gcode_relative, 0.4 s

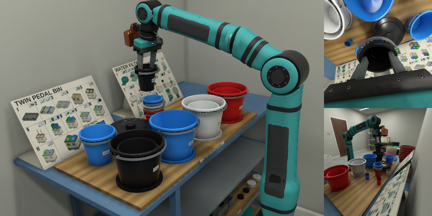R 632 -16 356, 18 -3 -98, 16 99 -1, 55. Camera -248 1043 722, 56 -74 -37, -80 -59 -4

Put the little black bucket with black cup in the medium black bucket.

G91 G1 X-38.0 Y65.2 Z-8.5 A0.0 B0.2 C-2.6 S58.7
